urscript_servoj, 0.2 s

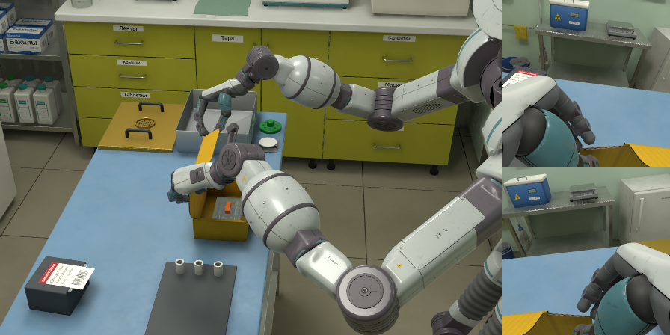R joints 49 37 -15 97 49 -72 51, 809 -279 197, 13 58 -81, 95 -31 -7, 17, tips 21 38 153, 29 76 155, 6 76 155. L joints 71 34 -57 100 40 -65 87, 813 22 193, 13 -58 -80, -95 -30 6, 16, tips 21 -40 154, 30 -76 155, 5 -76 155. Torso joints 534. Base. Camera 511 1496 1247, 8 -83 -55, -100 -10 0
servoj([0.8551, 0.6469, -0.2705, 1.6942, 0.8470, -1.2645, 0.8906]) # right
rq_move(218) # right
set_thumb([0.021, 0.038, 0.153]) # right
set_index([0.029, 0.076, 0.155]) # right
set_middle([0.006, 0.076, 0.155]) # right
servoj([1.2330, 0.6019, -0.9876, 1.7372, 0.6918, -1.1264, 1.5150]) # left
rq_move(221) # left
set_thumb([0.021, -0.040, 0.154]) # left
set_index([0.030, -0.076, 0.155]) # left
set_middle([0.005, -0.076, 0.155]) # left
set_torso([0.534])
set_base([0.000, 0.000, 0.0000])

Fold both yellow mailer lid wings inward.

servoj([0.8511, 0.6251, -0.2887, 1.6822, 0.8225, -1.2529, 0.8975]) # right
rq_move(234) # right
set_thumb([0.021, 0.042, 0.154]) # right
set_index([0.029, 0.070, 0.155]) # right
set_middle([0.006, 0.073, 0.155]) # right
servoj([1.2210, 0.5753, -0.9964, 1.7109, 0.6727, -1.1109, 1.5131]) # left
rq_move(239) # left
set_thumb([0.021, -0.044, 0.154]) # left
set_index([0.030, -0.070, 0.155]) # left
set_middle([0.005, -0.075, 0.155]) # left
